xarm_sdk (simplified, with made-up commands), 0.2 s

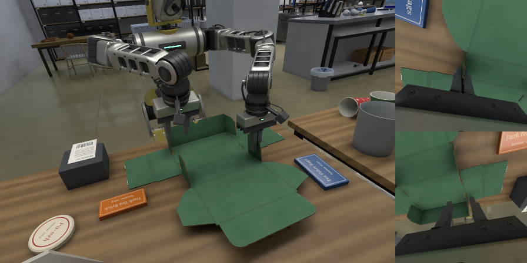R 528 -116 138, -31 -1 -95, 3 -100 0, 40. L 580 115 48, 3 0 -100, 3 -100 0, 2. Base. Camera 1047 -220 448, -82 26 -51, 35 94 -8
right.set_servo_cartesian([527.5, -116.4, 138.1, -180.0, 18.1, 1.5])
right.set_gripper_position(306)
left.set_servo_cartesian([579.9, 114.8, 48.1, 179.9, -1.8, 1.7])
left.set_gripper_position(16)
base.move(0.0, 0.0, 0.0)

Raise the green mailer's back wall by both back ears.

right.set_servo_cartesian([527.6, -116.1, 138.0, -180.1, 18.0, 1.4])
left.set_servo_cartesian([568.1, 116.0, 52.8, 180.2, -10.6, 1.6])
left.set_gripper_position(0)
base.move(0.1, 0.0, 0.0)
